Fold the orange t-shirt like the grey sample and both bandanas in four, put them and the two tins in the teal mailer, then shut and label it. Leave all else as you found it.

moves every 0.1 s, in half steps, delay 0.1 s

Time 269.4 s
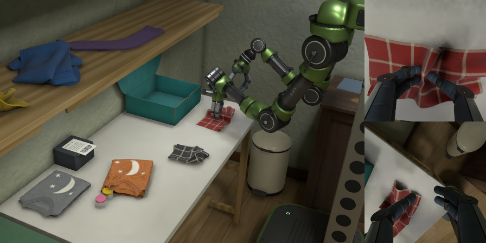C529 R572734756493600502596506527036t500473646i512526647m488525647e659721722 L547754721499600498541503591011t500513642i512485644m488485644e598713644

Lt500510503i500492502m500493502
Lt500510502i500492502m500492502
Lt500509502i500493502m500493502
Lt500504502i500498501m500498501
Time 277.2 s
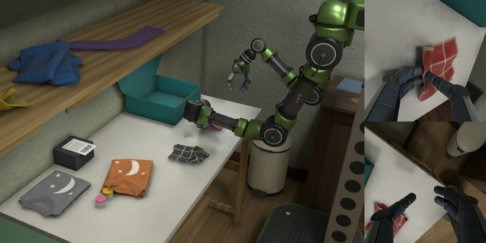C529 R572734756493600502596506527036t500473646i512526647m488525647e659721722 L533752695522585549534447577000t500507641i512490645m488491644e596717625

hold
L498496494t500488494i500511495m500511495
L496496491t500497499i500503498m500503498
L495494487t500510503i500493501m500493501
L495494487t500512504i500492502m500491502
L496494489t500517503i500487502m500487502
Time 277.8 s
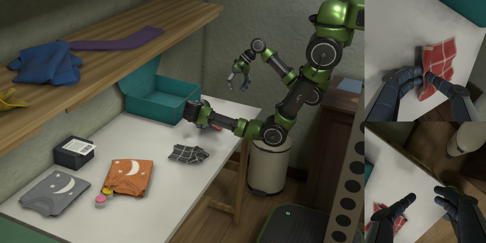C529 R572734756493600502596506527036t500473646i512526647m488525647e659721722 L532751694522585549534447577002t500508642i512489644m488490644e595717624

L496496489t500508502i500493502m500493502
L495494487t500507501i500493501m500493501
L496494484i500496500m500496500
L493490481496500501500t500503500
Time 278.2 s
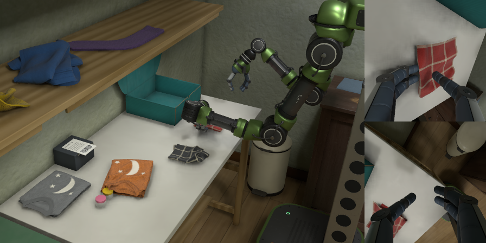C529 R572734756493600502596506527036t500473646i512526647m488525647e659721722 L531751692522585549534447577026t500522645i512479647m488479647e595717624

L491488478493500503500m500498500
L488482475490500506500i500499500
L490476476488500507500t500501500i500499500
L493468481481494507500m500499500
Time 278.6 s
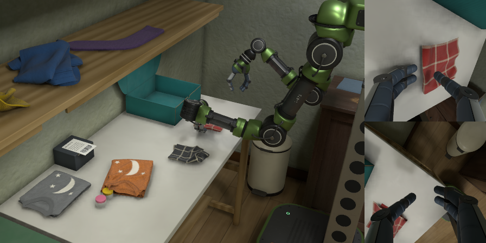C529 R572734756493600502596506527036t500473646i512526647m488525647e659721722 L530749689521586547535449579033t500526646i512476647m488476647e594717624

L498462490474488506500i500499500
L501456497469484508500
L503452503465482510500t500501500i500499500m500499500
L505448507465480510500
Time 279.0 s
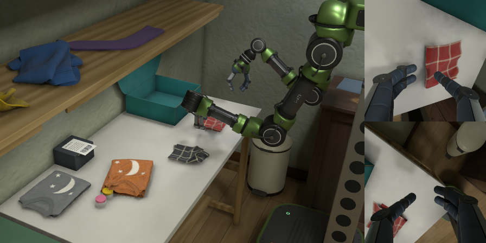C529 R572734756493600502596506527036t500473646i512526647m488525647e659721722 L528744686515592535533462586034t500526646i512475647m488475647e594717624

L505450507467480509500
L504464505477486507500
L503480501486492503500
L502492499
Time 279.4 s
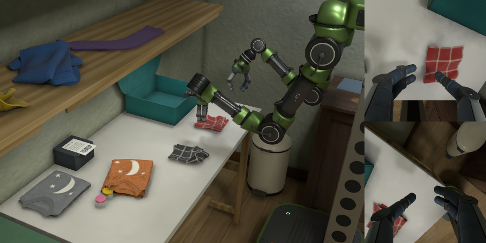C529 R572734756493600502596506527036t500473646i512526647m488525647e659721722 L528737687508598520525479594036t500527646i512474647m488474647e594716627

L502496499498500501500
hold
L502498499
R500496489501496502500t500499500i500501500m500502500 L505500479501494502500
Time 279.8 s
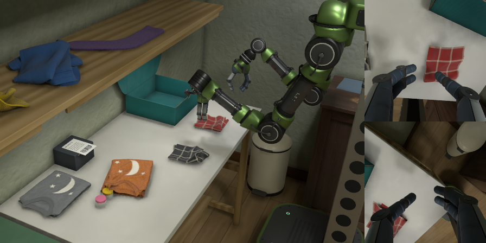C529 R572734756493600502596506527036t500473646i512526647m488525647e659721722 L528735687507598516523483596036t500527646i512474647m488474647e594716628

R496490474499492503500 L510500444500484504500
R495486459497486503500t500498500i500502500m500502500 L518502411498474507500
R493482449496484506500 L522502392498468507500
R494482447496484506500t500498500i500502500m500502500 L524502387497464510500
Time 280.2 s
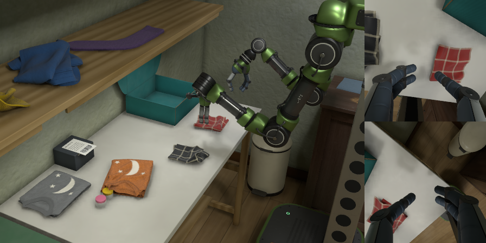C529 R572733752492600500594507532039t500471646i512527647m488527647e659721721 L530735678503599516515483598036t500527646i512474647m488474647e598718625

R494482447494484507500 L521502386497464510500
R492482447494484507500t500498500i500502500m500502500 L522502388497464510500t500501500i500499500m500499500
R492484447494482507500t500499500 L521502386497464508500
R492484447496482506500t500498500i500502500m500502500 L524500387497464510500
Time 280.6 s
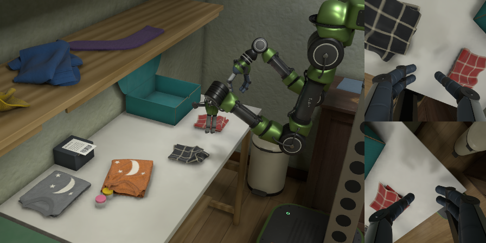C529 R570730743489599497591512540043t500470646i512529647m488529647e659721720 L534736659494599515495484599037t500528646i512474647m488474647e612721617

R492484447495482504500 L524500387497464510500
R492482447495482504500t500498500i500502500m500502500 L524502387497464510500
R492482447494484507500 L522502388497464510500
R492482447494484507500t500498500i500502500m500502500 L522502388497464510500
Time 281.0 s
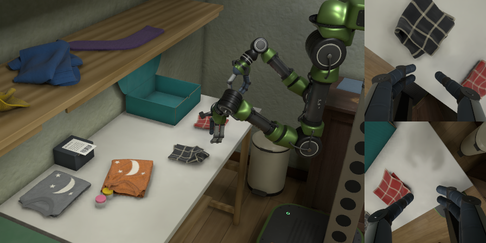C529 R569727734486599493586515549046t500468646i512531647m488531647e659721719 L537736640486598512476484596038t500528646i512473647m488473647e625722614

R492482447494484507500 L522502388497464508500
R492482447496482506500t500498500i500502500m500502500 L522502388497464508500i500499500m500499500
R493482449496482506500i500502500 L522502388497464508500
R493482449496482506500t500498500i500502500m500502500 L522500388497466510500
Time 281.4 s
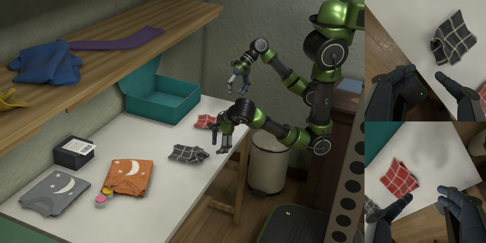C529 R567724725484598489580520557050t500466646i512532647m488533647e658721718 L541737621480598508457484589038t500528646i512473647m488473647e635722616

R494482447493484505500i500502500 L522502388497466510500
R494482447493484505500t500498500i500502500m500502500 L522502388497464510500t500501500
R492484447496484506500i500502500m500502500 L522502388497464510500
R494486457496486506500 L519502406497470508500
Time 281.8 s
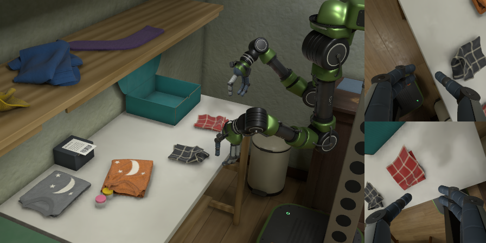C529 R566722716482597484574524563053t500464646i512534647m488534647e657721718 L544737603473596503441481579039t500529646i512472647m488472647e640721621

R498490473497490503500 L513500441
hold
L503500492498496501500
R502500499
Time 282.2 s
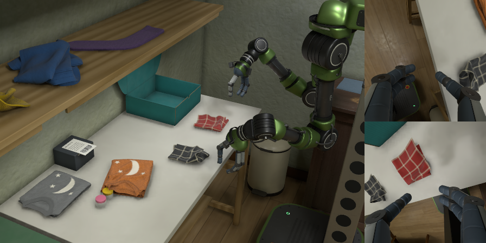C529 R565720712481597482570526567055t500464646i512535647m488535647e656721717 L546737593471596499434481573039t500529646i512472647m488472647e641721624

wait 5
L503498501
hold
hold
B502502500
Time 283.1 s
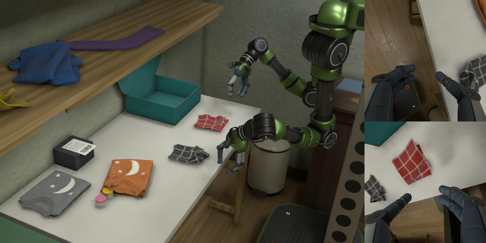C529 R565720712481597482570526567055t500464646i512535647m488535647e656721717 L546737593470596498433481572039t500529646i512472647m488472647e641720625

B508508500
B516517500
B524527500
B531535500
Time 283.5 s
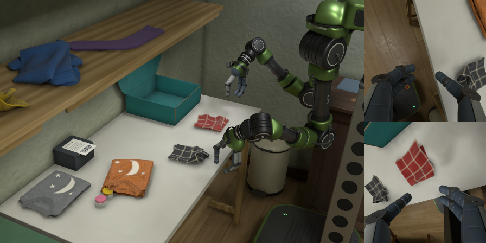C529 R562720711481596482569527567055t500464646i512535647m488535647e652721716 L543736592470595498434481572039t500529646i512472647m488472647e637720623

B537541500
B541544501
B543547501
B543547500
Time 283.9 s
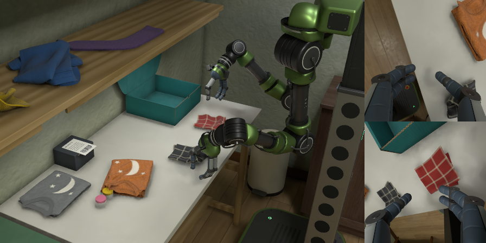C529 R536720700481597482569526567055t500464646i512535647m488535647e630721707 L517737581470596498433481572039t500529646i512472647m488472647e615720615

B542546500
B539543500
B535539500
B529532500
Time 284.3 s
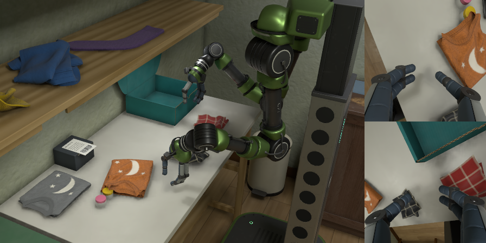C529 R511720690482597482569526567055t500464646i512535647m488535647e605721697 L492738572471596498433481572039t500529646i512472647m488472647e590720605

L505496502 B522524501
B515516501
hold
hold
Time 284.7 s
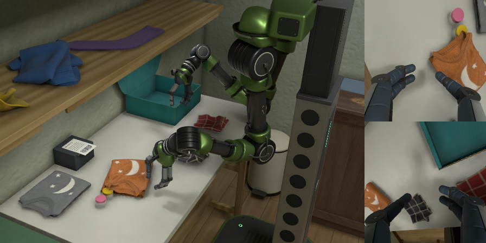C529 R499720685482597482569526567055t500464646i512535647m488535647e591721692 L480737567471596498433481572039t500529646i512472647m488472647e576720599

hold
hold
hold
hold
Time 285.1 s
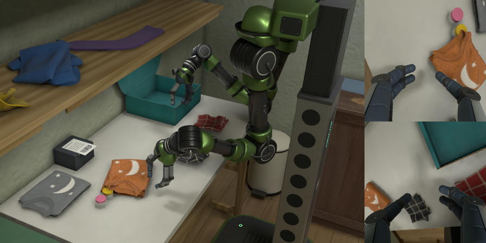C529 R500720686481597482569526567055t500464646i512535647m488535647e591721692 L481737567470595498433481572039t500529646i512472647m488472647e576720599

hold
hold
hold
hold
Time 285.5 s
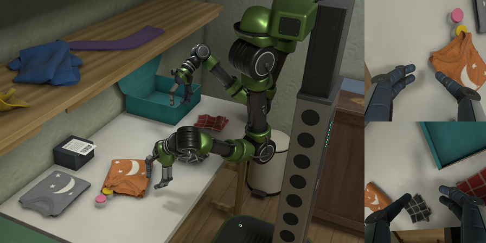C529 R499720686482597482569526567055t500464646i512535647m488535647e590721692 L481737567470596498433481572039t500529646i512472647m488472647e576720599

hold
hold
R479502474493490505500
R457506446488478509500
R440508425484470513500
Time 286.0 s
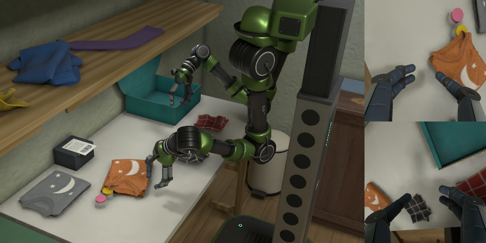C529 R499720685481596481568527568055t500464646i512535647m488535647e590721692 L481737567470596498433481572039t500529646i512472647m488472647e576720599

R434510416482468514500
R433512417482468514500
R434512416480466514500
R435514418480466514500
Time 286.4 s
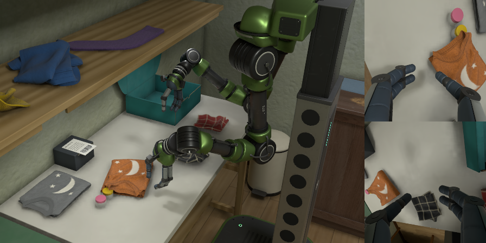C529 R488722672480593469554538576055t500464646i512535647m488535647e584719691 L481737567470596498433481572039t500529646i512472647m488472647e576720599

R435518418480468514500
R438526419479470513500
R439532421478470511500t500499500i500501500m500501500
R441538422478470509500
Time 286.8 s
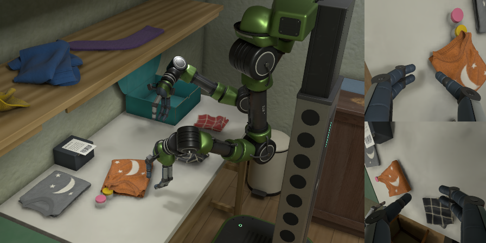C529 R477725657480587455536550579055t500464646i512535647m488535647e575716690 L481737567470596498433481572039t500529646i512472647m488472647e576720599

R442542424477472507500
R444544425477472507500t500499500i500501500m500501500
R445546427479472506500
R443548428479472506500
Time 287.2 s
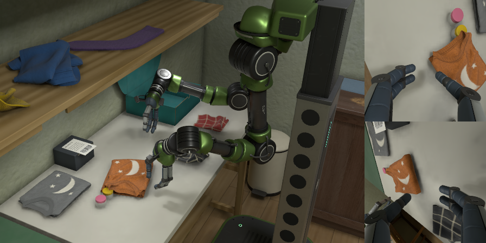C529 R467732644486579441520561577056t500463646i512536647m488536647e564712689 L481737567470596498433481572039t500529646i512472647m488472647e576720599

R447546431479474506500
R463532450484482504500
R483518472
hold
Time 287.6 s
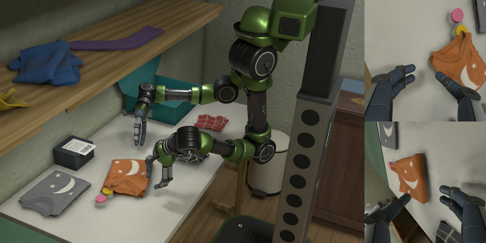C529 R459739632494572430507570571057t500462646i512536647m488536647e549702686 L481737567471596498433481572039t500529646i512472647m488472647e576720599

hold
hold
hold
hold
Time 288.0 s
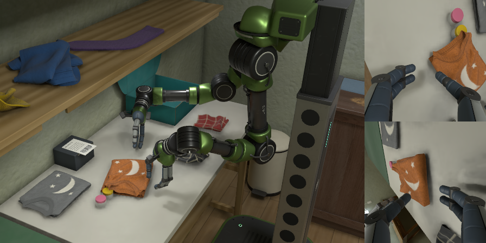C529 R458740631494571430506571570057t500462646i512536647m488536647e548700686 L481737567470596498433481572039t500529646i512472647m488472647e576720599

R503498501
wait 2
R502500488514500499500t500501500m500499500
R499502475527498498500i500499500
R495504461540498497500t500504500i500497500m500497500
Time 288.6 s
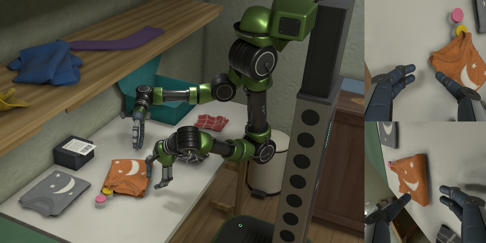C529 R458741630495573432506568573057t500463646i512536647m488536647e548701685 L481737567470596498433481572039t500529646i512472647m488472647e576720599

R496506457544498498500t500502500i500498500m500498500
R494506457544498498500t500505499i500496499m500496499
R494506457544498498500t500501500i500499500m500499500
R495506459544498498500t500504500i500497500m500497500
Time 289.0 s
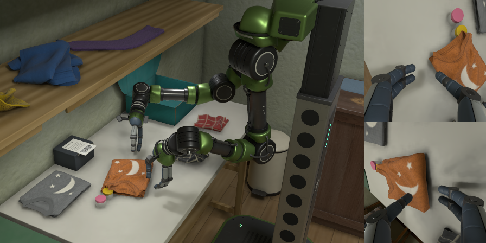C529 R457742624497588452506548587050t500467645i512533646m488533646e546698679 L481737567470596498433481572039t500529646i512472647m488472647e576720599

R496506457546500497500t500500501i500501500m500501500
R495508461546500497500i500499500m500499500
R496508463544500498500t500499500
R498514473533498497500
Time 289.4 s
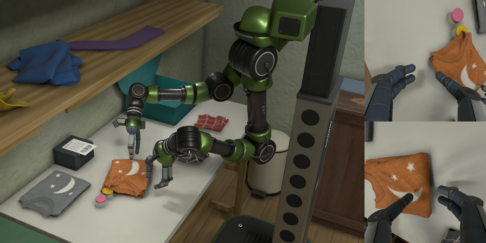C529 R456744617499597476506524597049t500467646i512533646m488533646e542693671 L481737567471596498433481572039t500529646i512472647m488472647e576720599

R501518480523498499500
R501522491517500500500
R502522495513500499500
R502522499
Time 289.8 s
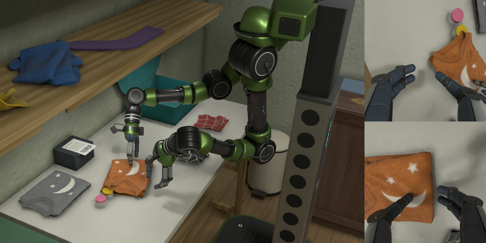C529 R455747615500599489505511599048t500467646i512532646m488532646e539688665 L481737567471596498433481572039t500529646i512472647m488472647e576720599

R502522499
R503520501
R503520501
hold
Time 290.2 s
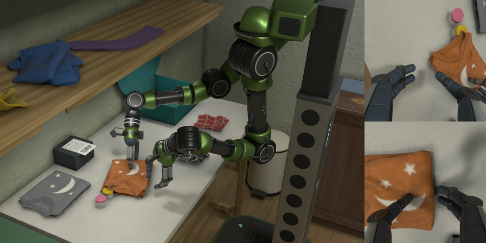C529 R455751614500600493505507600048t500467646i512532646m488532646e538686664 L481737567470596498433481572039t500529646i512472647m488472647e576720599

hold
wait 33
R504500499
R503502497498500501500t500505499i500497500m500497500
R502502495496500501500t500503500
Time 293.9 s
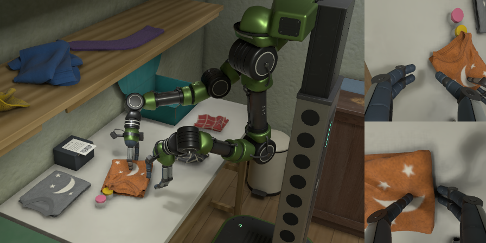C529 R455753614500600492505508600048t500467645i512532646m488532646e538686664 L481737567470596498433481572039t500529646i512472647m488472647e576720599

R502502493t500505500i500495500m500495500
R502500495496500501500i500496500m500495500
R502500493t500504500i500496500
R502500495496500500500t500504500i500496500m500496500
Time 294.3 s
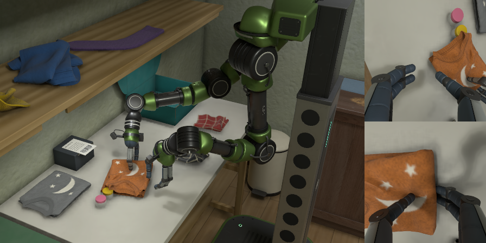C529 R455753613499600490505510599039t500472645i512528646m488527646e538686664 L481737567470596498433481572039t500529646i512472647m488472647e576720599

R502500493t500504500i500496500m500496500
R502500495496500500500t500504500i500496500m500496500
R502500493t500504500i500496500m500496500
R502500495494500502500t500504500i500496500m500496500
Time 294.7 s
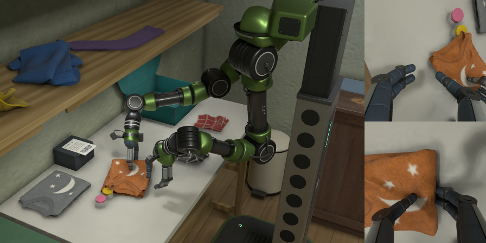C529 R455753612500599489505511599032t500475645i512524646m488524646e537685663 L481737567470596498433481572039t500529646i512472647m488472647e576720599

R502500495494500502500t500504500i500496500m500496500
R503500497t500502500i500498500m500499500
Rt500508497i500493498m500493498
Rt500517493i500487495m500486495
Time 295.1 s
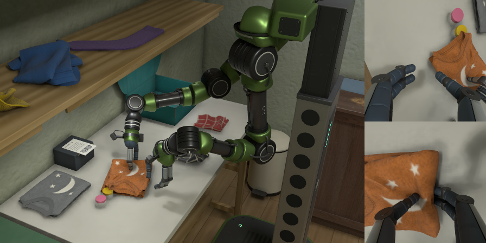C529 R455753611499599485505515599023t500480645i512520646m488520646e538686664 L481737567470596498433481572039t500529646i512472647m488472647e576720599

Rt500521491i500483494m500483494
Ri500486495m500486495
Rt500512495i500489496
Ri500489496m500490497
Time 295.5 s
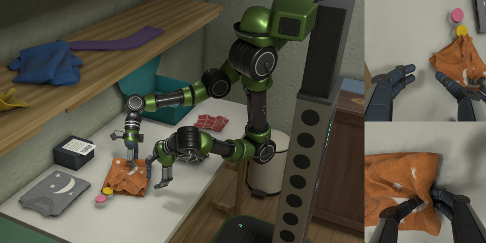C529 R455753611499599485505515599001t500492640i512511643m488509643e538686664 L481737567471596498433481572039t500529646i512472647m488472647e576720599

Rt500512495i500489496
Ri500488496
Rt500513494m500490496
hold
Ri500488495m500489496
hold
Rt500514494i500487495
hold
Rt500514493m500489495
Rt500515493i500486494m500488495
hold
R503496501497500499500
R503490503494500500500
R502484506487500501500
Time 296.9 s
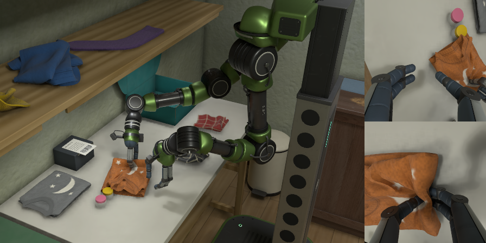C529 R455753611499599484505516599000t500492642i512510645m488508644e538686664 L481737567470596498433481572039t500529646i512472647m488472647e576720599

R503478507486500501500
R503472507481500501500
R504466509477500503500
R504462509473500502500
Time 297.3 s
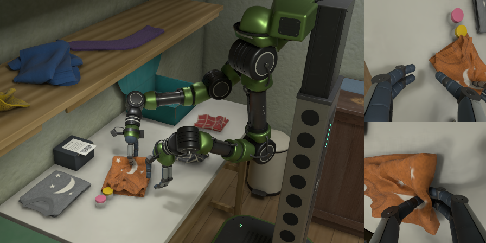C529 R455750612499597476505524597000t500493642i512510645m488508644e539689666 L481737567471596498433481572039t500529646i512472647m488472647e576720599

R502458510469500504500t500515492m500488495
R502456510468500502500
R504454509468500502500
R504454509468500502500i500486494
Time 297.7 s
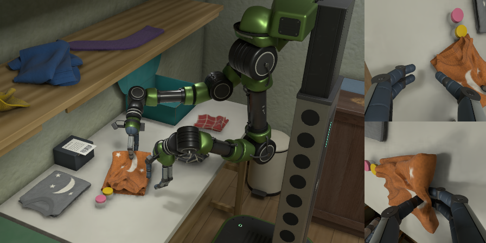C529 R455743613498592460505540591000t500493642i512510645m488507644e541692671 L481737567471596498433481572039t500529646i512472647m488472647e576720599

R504454509467500503500
R503458507471500503500
R502472506481500501500
hold
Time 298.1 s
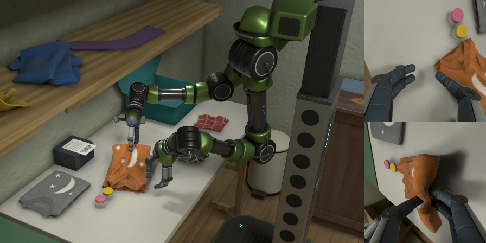C529 R455736613497583445504555583000t500492642i512509645m488507644e543695675 L481737567471596498433481572039t500529646i512472647m488472647e576720599

hold
hold
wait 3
R504476509492502501500
R504456516486502501500
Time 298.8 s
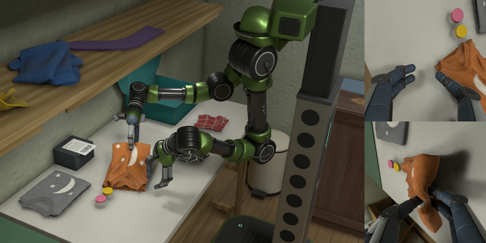C529 R455735614497582443504557582000t500492642i512509645m488507644e543695675 L481737567470596498433481572039t500529646i512472647m488472647e576720599

R504440522482504503500
R505436524481504501500
R505434524481504501500
R504434526479502502500
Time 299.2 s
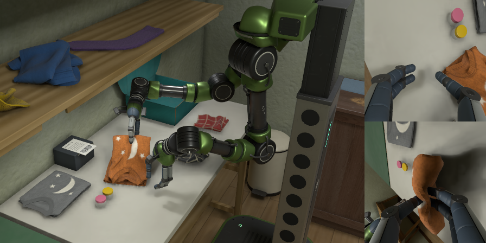C529 R455727616495577436505564577000t500492642i512509645m488507644e545697678 L481737567471596498433481572039t500529646i512472647m488472647e576720599

R504434526479502502500
R504438531479504502500
R505438535484504502500
R505440541486506501500
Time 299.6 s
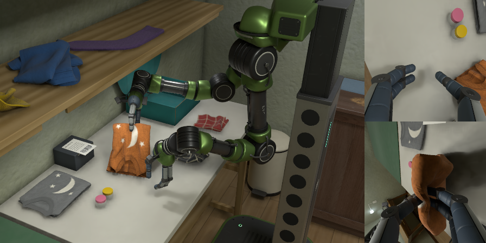C529 R455716620493569428506572569000t500492642i512509645m488507644e546699681 L481737567471596498433481572039t500529646i512472647m488472647e576720599

R505440545488506503500
R504442548488508503500
R505444550488508503500
R505446552490506502500
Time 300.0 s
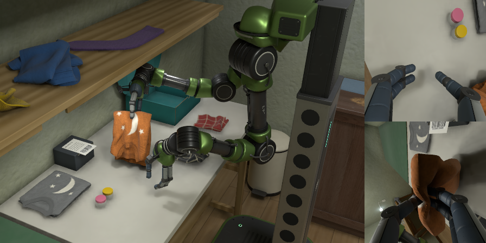C529 R456706627490563423508577563000t500492642i512509645m488507644e548700685 L481737567470596498433481572039t500529646i512472647m488472647e576720599

R506446553490506502500
R504448554490506502500
R506454558488508503500
R505458561488508503500
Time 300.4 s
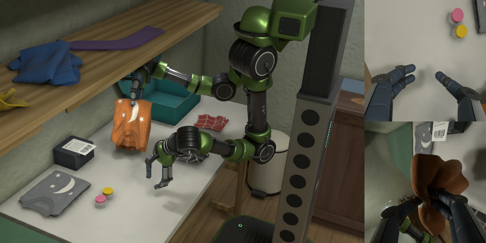C529 R456697636486559420510581558000t500492642i512509645m488507644e549701689 L481737567471596498433481572039t500529646i512472647m488472647e576720599

R506464564492508501500
R507468566494508500500
R508476568498508501500
R506480571498508501500
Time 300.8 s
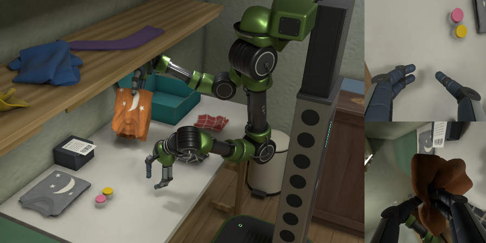C529 R456691646482555418512584553000t500492642i512509645m488507644e550702693 L481737567470596498433481572039t500529646i512472647m488472647e576720599

R507484572498508501500
R507486577498510501500
R509490576498510501500
R509490576500510500500
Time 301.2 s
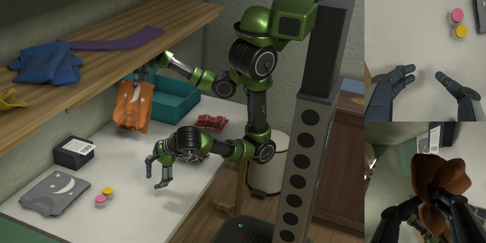C529 R456688658478554419514584552000t500492642i512509644m488507644e551703698 L481737567470596498433481572039t500529646i512472647m488472647e576720599

R509488576500508500500
R507488577500508500500
R507488577498508501500
R507490572498508501500
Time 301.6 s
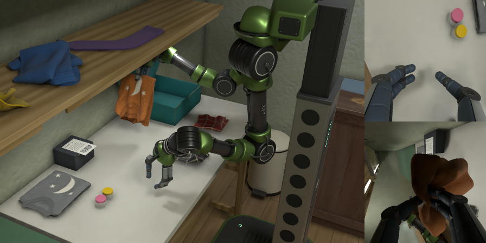C529 R457687671473553420517585551000t500492642i512509644m488507644e553703703 L481737567470596498433481572039t500529646i512472647m488472647e576720599

R505492552
R504496526500504500500
hold
hold
